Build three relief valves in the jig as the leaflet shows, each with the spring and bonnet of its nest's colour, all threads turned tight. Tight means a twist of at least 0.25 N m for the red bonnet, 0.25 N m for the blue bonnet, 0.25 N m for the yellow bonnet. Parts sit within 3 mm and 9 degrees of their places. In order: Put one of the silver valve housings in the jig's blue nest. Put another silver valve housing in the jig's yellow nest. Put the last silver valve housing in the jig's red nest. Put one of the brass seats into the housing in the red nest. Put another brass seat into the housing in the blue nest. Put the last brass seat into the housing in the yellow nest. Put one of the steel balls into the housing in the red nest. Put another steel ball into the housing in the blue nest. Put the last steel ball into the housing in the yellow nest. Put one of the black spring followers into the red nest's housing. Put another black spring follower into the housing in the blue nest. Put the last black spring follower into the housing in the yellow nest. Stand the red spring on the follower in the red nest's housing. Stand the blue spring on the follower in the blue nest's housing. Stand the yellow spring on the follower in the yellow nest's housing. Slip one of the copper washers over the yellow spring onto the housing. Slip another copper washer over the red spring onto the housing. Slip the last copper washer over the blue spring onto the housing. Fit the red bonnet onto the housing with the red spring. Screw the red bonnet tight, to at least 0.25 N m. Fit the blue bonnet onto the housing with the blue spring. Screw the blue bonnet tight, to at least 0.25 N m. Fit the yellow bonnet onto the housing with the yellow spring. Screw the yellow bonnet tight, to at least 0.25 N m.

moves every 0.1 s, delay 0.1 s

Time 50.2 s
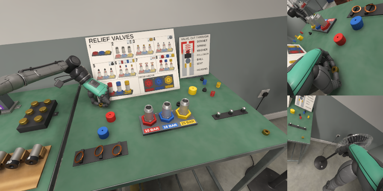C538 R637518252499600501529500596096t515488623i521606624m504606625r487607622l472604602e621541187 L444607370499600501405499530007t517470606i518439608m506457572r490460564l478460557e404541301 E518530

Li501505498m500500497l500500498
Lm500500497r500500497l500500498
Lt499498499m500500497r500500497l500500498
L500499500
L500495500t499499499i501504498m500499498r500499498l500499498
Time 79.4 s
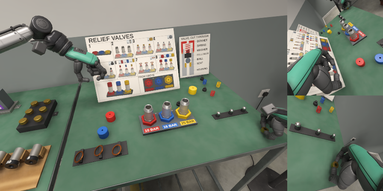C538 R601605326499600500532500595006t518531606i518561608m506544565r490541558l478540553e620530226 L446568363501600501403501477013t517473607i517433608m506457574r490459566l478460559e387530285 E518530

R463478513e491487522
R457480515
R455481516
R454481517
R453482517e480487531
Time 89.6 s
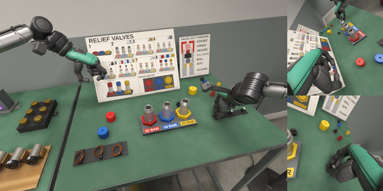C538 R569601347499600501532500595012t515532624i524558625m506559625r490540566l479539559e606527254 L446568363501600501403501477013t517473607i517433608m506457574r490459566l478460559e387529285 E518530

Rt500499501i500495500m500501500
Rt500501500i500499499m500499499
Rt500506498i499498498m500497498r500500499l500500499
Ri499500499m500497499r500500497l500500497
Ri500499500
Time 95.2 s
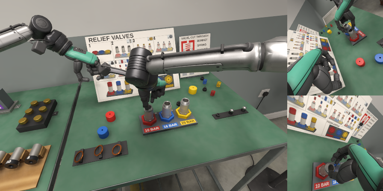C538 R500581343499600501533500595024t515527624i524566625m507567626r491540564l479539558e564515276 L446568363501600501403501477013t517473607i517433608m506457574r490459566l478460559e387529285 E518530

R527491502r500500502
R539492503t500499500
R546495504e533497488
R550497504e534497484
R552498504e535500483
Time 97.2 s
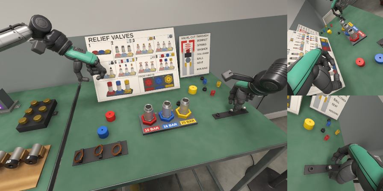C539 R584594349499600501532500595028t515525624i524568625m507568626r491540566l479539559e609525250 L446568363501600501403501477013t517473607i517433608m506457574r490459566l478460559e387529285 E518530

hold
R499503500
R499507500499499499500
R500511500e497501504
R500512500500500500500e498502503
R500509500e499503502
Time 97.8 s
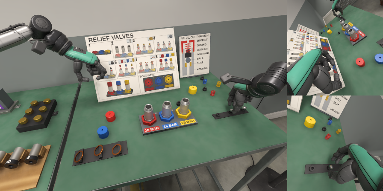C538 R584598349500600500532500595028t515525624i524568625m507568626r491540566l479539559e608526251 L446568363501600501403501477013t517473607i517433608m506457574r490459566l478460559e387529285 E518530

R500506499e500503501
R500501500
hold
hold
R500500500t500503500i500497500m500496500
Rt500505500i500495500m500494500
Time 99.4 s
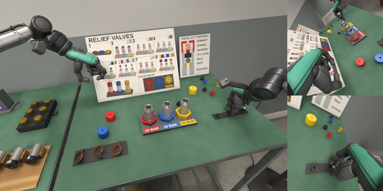C538 R584600349500600500532500595009t515532625i525554626m506558626r491540566l479539559e608527251 L446568363501600501403501477013t517473607i517433608m506457574r490459566l478460559e387529285 E518530

Rt501509498i499500499m500496499r500500497l500500497
Rt500507499r500500497
Ri499497499m500495498r500500497l500500498
hold
hold
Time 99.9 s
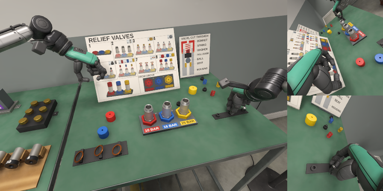C538 R584601349500600500532500595007t515534625i524555626m506558626r490540562l479539556e608527251 L446568363501600501403501477013t517473607i517433608m506457574r490459566l478460559e387529285 E518530

R500496500t500507498r500501498l500501498
R499490500
R493482499
R486476499r499501499
R475473499
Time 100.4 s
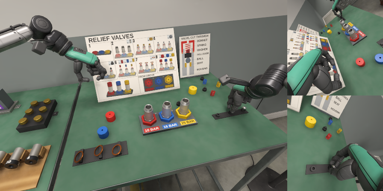C538 R582596349499600500532500595007t515534625i524555626m506558626r490541560l478540554e608526251 L446568363501600501403501477013t517473607i517433608m506457574r490459566l478460559e387529285 E518530

R465474498r500501499e490484508
R458477497t499507498e486484512
R455479498e484487514
R453482498t499508497m500494497r500500499l501501499e481490517
R452485497e479489517
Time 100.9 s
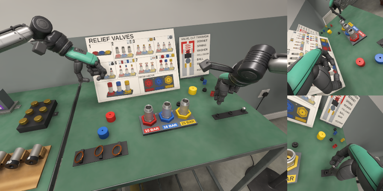C538 R563584349500600500532500595007t515534625i524555626m506558626r490542559l478540554e603519256 L446568363501600501403501477013t517473607i517433608m506457574r490459566l478460559e387529285 E518530

R451486497r500501499
R451487497t500508498m499495498
R451491497
R451493497e471494517
R455498497e472495515
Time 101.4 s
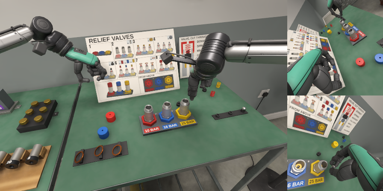C538 R537577348500600500532500595007t515534625i524555626m506558626r490543558l479541553e590514265 L446569363501600501403501477013t517473607i517433608m506457574r490459566l478460559e387530285 E518530

R462502498e473498514
R471508498
R481511499
R491509499
hold
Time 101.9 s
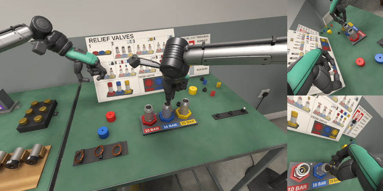C538 R518579346500600500532500595007t515534625i524555626m506558626r490543558l479541553e577514272 L446568363501600501403501477013t517473607i517433608m506457574r490459566l478460559e387529285 E518530

hold
hold
hold
R500502500
R500504500
R500505500
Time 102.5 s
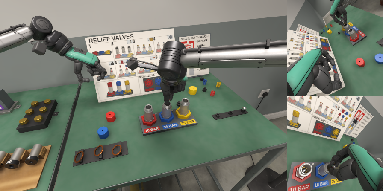C538 R517580346500600500532500595007t515534625i524555626m506558626r490543558l479541553e577515272 L446568363501600501403501477013t517473607i517433608m506457574r490459566l478460559e387529285 E518530

R500504500
R500503500
hold
Rt499508498
R500501500
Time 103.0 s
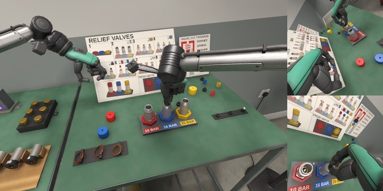C538 R517582347500600500532500595007t515534625i524555626m506558626r490543558l479541553e577516273 L446568363501600501403501477013t517473607i517433608m506457574r490459566l478460559e387529285 E518530

hold
hold
R500500500t499504499i500498499m500498499
R500499500t501500500i500500501m500499500
R500498500t500499500i500501500m500501500
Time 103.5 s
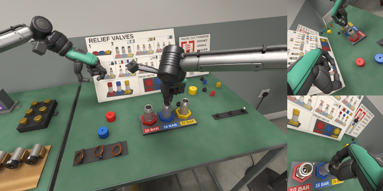C538 R517582347500600500532500595007t515534625i524554625m506558626r490543558l479541553e576516273 L446568363501600501403501477013t517473607i517433608m506457574r490459566l478460559e387529285 E518530

Rt500499500i500502500m500502500
Rt500498500i500503500m500503500
Rt500497500i500504500m500503500
Rt500493500i500510500m500507500r500498502l500499502
Rt500496499m500506499r500498504l500499504
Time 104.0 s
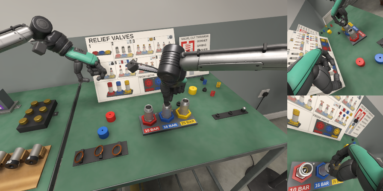C538 R517582347500600500532500595013t515531625i524558626m506561626r490543558l479541553e576516273 L446568363501600501403501477013t517473607i517433608m506457574r490459566l478460559e387529285 E518530

Rr500500504
Rr500500504l500500503
hold
Rl500500502
R507496500t500498500i500502499m501502500r500500502
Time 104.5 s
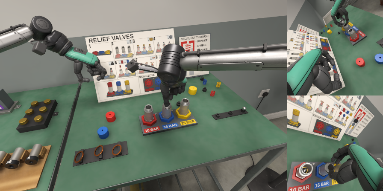C538 R517582347500600500532500595024t515527624i524566626m506567625r490541563l478540557e576516273 L446568363501600501403501477013t517473607i517433608m506457574r490459566l478460559e387529285 E518530

R517489501l500499501
R529488501
R539493502r500499501l500499501e526496486
R546498503e526498483
R548501504l501500501e528501482
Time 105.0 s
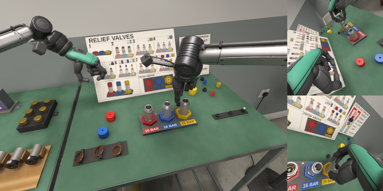C538 R529578347499600500532500595028t515525624i524568625m507569625r490541565l478539559e585514268 L446568363501600501403501477013t517473607i517433608m506457574r490459566l478460559e387529285 E518530

R550504504
R550505504
R550507504
R550508504e520506483
R550509504e518506483
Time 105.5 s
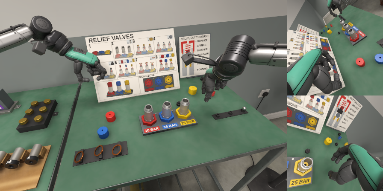C538 R556580349499600500532500595028t515525624i524568625m507569625r490540566l479539560e599517258 L446568363501600501403501477013t517473607i517433608m506457574r490459566l478460559e387529285 E518530

R548510504e516509485
R548513503e514510487
R548513503e512509488
R544514504
R538514504
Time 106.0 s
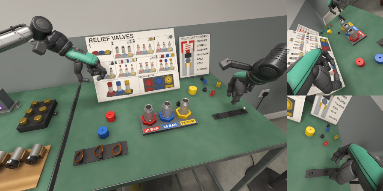C538 R583586351499600500532500595028t515525624i524568625m507569625r490540566l479539560e608522251 L446568363501600501403501477013t517473607i517433608m506457574r490459566l478460559e387529285 E518530

R530516502
R522516501
R513513500
hold
hold
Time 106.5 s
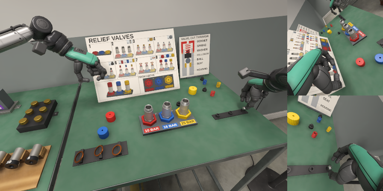C538 R598595352500600500532500595028t515525624i524568625m507569625r490540566l479539560e610527248 L446568363501600501403501477013t517473607i517433608m506457574r490459566l478460559e387529285 E518530

R499499500
hold
R500502500
R500505499500500501500
R500509499
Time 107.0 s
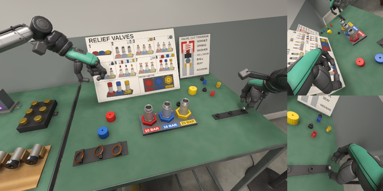C538 R598595352500600500532500595028t515525624i524568625m507569625r490540566l479539560e610528249 L446568363501600501403501477013t517473607i517433608m506457574r490459566l478460559e387529285 E518530

R500512499
R499510500
R499506500
R500503500
hold
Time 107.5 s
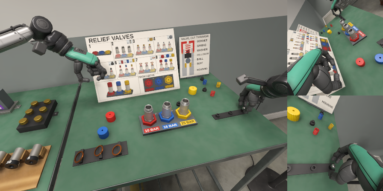C538 R598600352499600500532500595028t515525624i524568625m507569625r490540566l479539560e610530249 L446568363501600501403501477013t517473607i517433608m506457574r490459566l478460559e387529285 E518530

hold
Ri500501500
Rt500504500i500497500m500495500
R500500500
Ri500496500m500495500
Rt500503500i500496500m500495500
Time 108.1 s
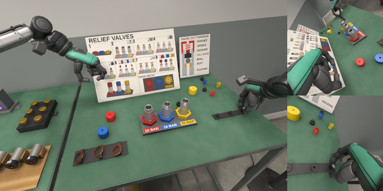C538 R598601352499600500532500595021t515529624i524566625m507564625r490540566l479539560e610530249 L446568363501600501403501477013t517473607i517433608m506457574r490459566l478460559e387529285 E518530

Rt500503500m500495500
Rt500503500i500496500m500495500
Rt500503500i500496500m500495500
Rt500503500i500496500m500495500
Rt500499500i500496500m500500499
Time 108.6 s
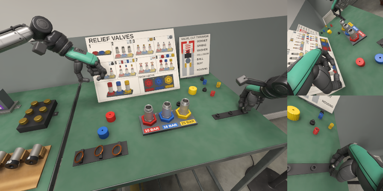C538 R598601352499600500532500595012t515532624i524560625m507558626r490540566l479539560e610530249 L446568363501600501403501477013t517473607i517433608m506457574r490459566l478460559e387529285 E518530

Ri500496500m499500499
Ri500496500
Ri500496500
Ri500495500
Rt500501500i499498500
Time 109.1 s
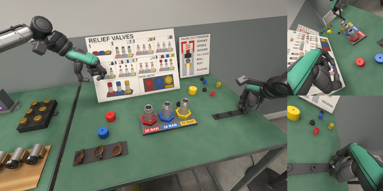C538 R598601352499600500532500595010t515531624i524555625m506558625r490540566l479539560e610530249 L446568363501600501403501477013t517473607i517433608m506457574r490459566l478460559e387529285 E518530

Rt500506499i499499499m500498499r500500499l500500499
Rt500505499r500500497l500500497
Ri500499499
Rr500500497l500500497
Rt500504499i499498499m500497499
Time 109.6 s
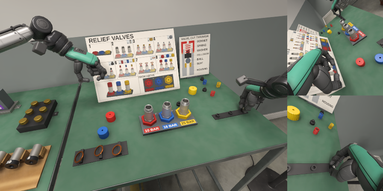C538 R598601352499600500532500595008t515532624i524554625m506557625r491540563l479539557e610530249 L446568363501600501403501477013t517473607i517433608m506457574r490459566l478460559e387529285 E518530

R500496500r499501498l500501498
R498491500e499492500
R488486499r500501498
R475484499
R465483499
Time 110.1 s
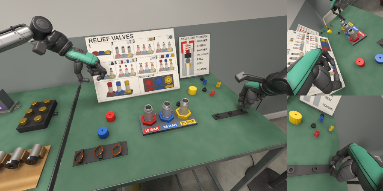C538 R594597352499600500532500595008t515532624i523553625m506557625r490541560l478540555e610527249 L446568363501600501403501477013t517473607i517433608m506457574r490459566l478460559e387529285 E518530

R458482499t500505499l500500499
R453482498
R451483497i500498500r499501499e486488514
R450483498500500500500t500506499m500497499e483487516
R450484498t500506498r500501499l500501499e481486516
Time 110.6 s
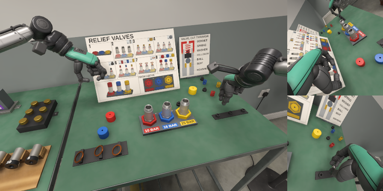C538 R570587351499600500532500595008t515533624i524554625m506557625r490542559l478540554e605522254 L446568363501600501403501477013t517473607i517433608m506457574r490459566l478460559e387529285 E518530

R450485498m500496498r500501499
R451486498
R455488498r500500499l501500499
R460491498
R467496498t500505499m500497499e480495513
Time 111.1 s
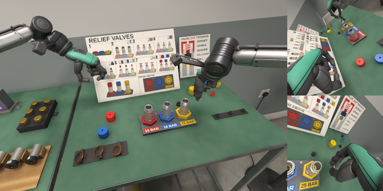C538 R544580351499600500532500595007t515533624i524553625m506557625r490542558l478541553e594517263 L446568363501600501403501477013t517473607i517433608m506457574r490459566l478460559e387529285 E518530

R475501499t499504499i500499499l500500501
R486502500r500500501
Rt500504499l500499501
hold
hold
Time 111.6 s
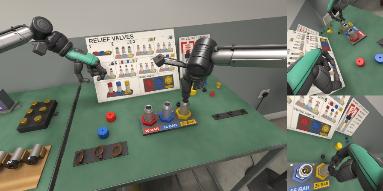C538 R535580351499600500532500595008t515533624i524553625m506557625r490542559l478541553e587516268 L447569363501600501403501477013t517473607i517433608m506457574r490459566l478460559e387530285 E518530

hold
hold
R500502499
R500504499
R500504500
R500503500
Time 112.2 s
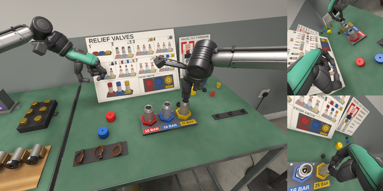C538 R535581350499600500532500595008t515533624i524553625m506557625r490542559l478540553e587517268 L446569363501600501403501477013t517473607i517433608m506457574r490459566l478460559e387530285 E518530

R500503500
hold
R500501500
hold
hold
R500499499t500502499m500498499
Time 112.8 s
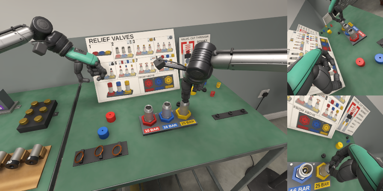C538 R535583351499600500532500595007t515533624i524553625m506557625r490542559l478540553e587517268 L446569363501600501403501477013t517473607i517433608m506457574r490459566l478460559e387530285 E518530

R500498499t500501500i500500501m500499500
Rt500499500i500501500m500501500
Rt500498500i500502500m500502500
Rt500498500i500503500m500503500
Rt500497500i500503500m500503500
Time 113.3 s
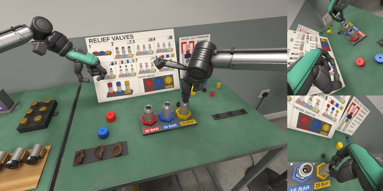C538 R535582350499600500532500595011t515530624i524555625m506559625r490542559l478540553e587517268 L446569363501600501403501477013t517473607i517433608m506457574r490459566l478460559e387530285 E518530

Rt500496500i500509500m500507500r500500502l500500502
Rt500498500i500509500l500499504
hold
Ri500503500r500500502l501499503
R502499499l501500502
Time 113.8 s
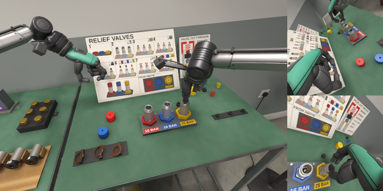C538 R535582350499600500532500595023t515527624i524565625m506566625r490542561l478539557e587517268 L446569363501600501403501477013t517473607i517433608m506457574r490459566l478460559e387530285 E518530

R512494496501496500500i500501500r500500502
R524488493501491500500r500500502l500500501
R536486490500488500500l500500501e532495474
R543487487500488500500e533497468
R547488486500488500500r500499501e534502465
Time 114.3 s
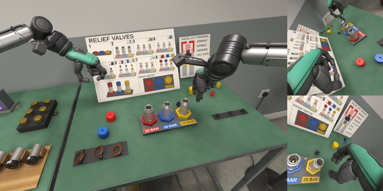C538 R547577347499600501519499598024t515527624i524566625m506566625r490542564l478539559e596516260 L446568363501600501403501477013t517473607i517433608m506457574r490459566l478460559e387529285 E518530

R549488486500488500500e532505463
R549489485499489500500r500499501e528506463
R548489485499489500500r500499501e524508464
R545490487500488500500e519507467
R540492488500488500500
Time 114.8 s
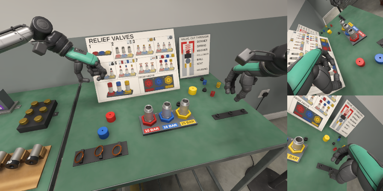C538 R573572339498600501497499600024t515527624i524566625m506566625r490541565l478539559e613518241 L446568363501600501403501477013t517473607i517433608m506457574r490459566l478460559e387529285 E518530

R533493490500488499500r500500501
R525496492500489499500
R514497496500493500500
hold
R500500500
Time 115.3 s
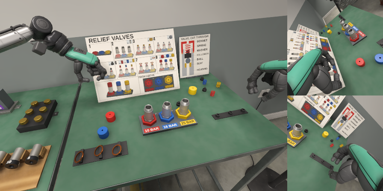C538 R586569335498600501480498598024t515527624i524566625m506566625r490540566l479539559e618522231 L446568363501600501403501477013t517473607i517433608m506457574r490459566l478460559e387529285 E518530

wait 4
R500500500
hold
hold
R500500499 B500499503
B501497511
B501493524
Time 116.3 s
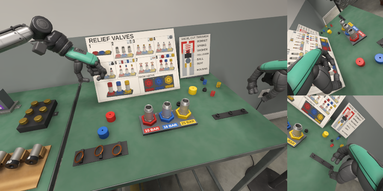C538 R587569335499600501480499598024t515527624i524566625m506566625r490540566l479539559e618522231 L446568363501600501403501477013t517473607i517433608m506457574r490459566l478460559e387529285 E518530

B502489536
B503485547
B504482556
B504480564
B505479570
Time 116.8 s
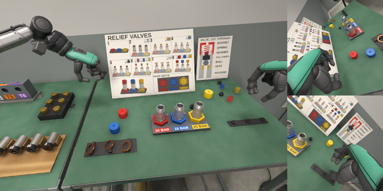C538 R587569335499600501480499598024t515527624i524566625m506566625r490540566l479539559e618522231 L446568363501600501403501477013t517473607i517433608m506457574r490459566l478460559e387529285 E518530

B505478575
B505477577
B505477576
B505478573
B505479568
